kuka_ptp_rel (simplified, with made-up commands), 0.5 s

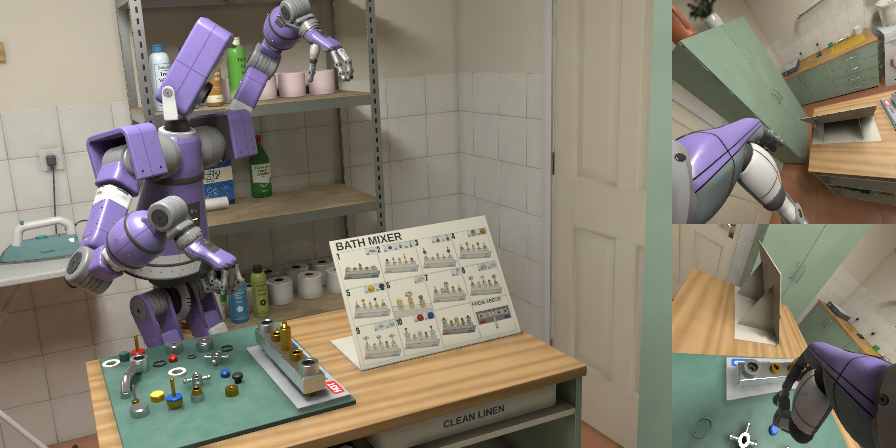R joints 22 42 8 116 52 -88 -3, 432 -319 175, 0 0 -100, 95 31 0, 1, tips 18 34 106, 18 57 108, 7 45 63, -10 42 56. L joints 16 133 35 95 126 -83 28, 348 279 616, 0 0 -100, -100 0 0, 96, tips 15 12 123, 21 -106 124, 4 -106 125, -13 -107 122. Torso joints 525. Base. Camera 1510 -1443 704, -54 80 -24, 84 55 -7

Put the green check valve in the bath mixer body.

R: PTP_REL {A1 0.65, A2 -0.06, A3 -0.37, A4 -1.46, A5 0.03, A6 0.30, A7 -0.55}
R: GRIP(0.2)
L: PTP_REL {A1 -1.16, A2 0.95, A3 0.29, A4 -0.58, A5 0.22, A6 0.57, A7 0.08}
SET_base({forward 20.7, left -14.2, turn_left -0.10})
